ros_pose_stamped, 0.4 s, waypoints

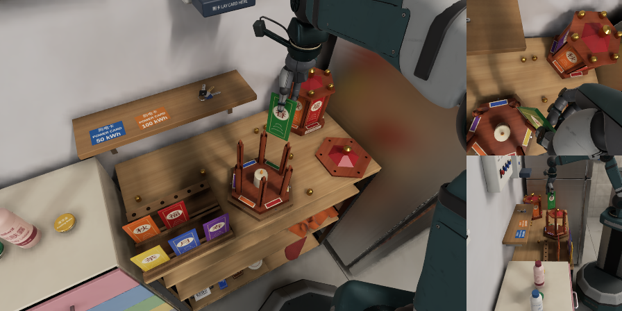R 305 -412 298, 16 58 -80, -22 -77 -60, 0, tips 20 60 115, 23 70 98, 5 72 104. Base. Camera 317 54 730, 13 -58 -80, -98 -20 -1
pose: {position: {x: 0.3055, y: -0.4120, z: 0.2977}, orientation: {x: -0.939, y: 0.129, z: -0.042, w: 0.316}}
gripper: {position: 0.0000}
thumb: {thumb_x: 0.0199, thumb_y: 0.0595, thumb_z: 0.1152}
index: {index_x: 0.0227, index_y: 0.0702, index_z: 0.0983}
middle: {middle_x: 0.0046, middle_y: 0.0716, middle_z: 0.1040}
base: {forward: 0.0000, left: 0.0000, turn_left: 0.000}

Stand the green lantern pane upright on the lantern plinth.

pose: {position: {x: 0.3049, y: -0.4109, z: 0.2873}, orientation: {x: -0.939, y: 0.132, z: -0.044, w: 0.315}}
thumb: {thumb_x: 0.0216, thumb_y: 0.0691, thumb_z: 0.1086}
index: {index_x: 0.0226, index_y: 0.0686, index_z: 0.0988}
middle: {middle_x: 0.0047, middle_y: 0.0706, middle_z: 0.1042}
base: {forward: 0.0001, left: 0.0000, turn_left: 0.000}
